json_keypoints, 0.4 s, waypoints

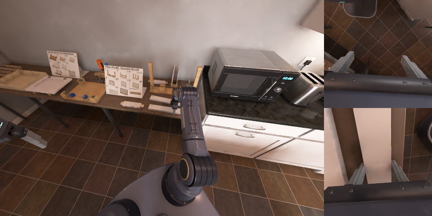R 574 -467 796, 0 0 -100, -77 64 0, 57. L 333 276 1279, 0 0 -100, 0 100 0, 110. Base. Head -29 49. Camera 41 -38 1596, 58 -32 -75, -48 -88 0
{"right": {"points": [573.7, -466.9, 915.8, 603.1, -491.3, 795.7, 544.1, -442.1, 795.9]}, "left": {"points": [333.2, 276.4, 1399.2, 333.0, 341.5, 1279.2, 333.0, 211.5, 1279.1]}, "base": [0.0, 0.0, 0.000], "head": [-0.500, 0.850]}

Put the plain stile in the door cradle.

{"right": {"points": [573.9, -467.0, 921.2, 599.3, -488.0, 801.1, 547.9, -445.3, 801.4]}, "left": {"points": [337.3, 272.7, 1396.0, 335.4, 336.8, 1275.6, 337.7, 206.8, 1276.4]}, "head": [-0.500, 0.849]}
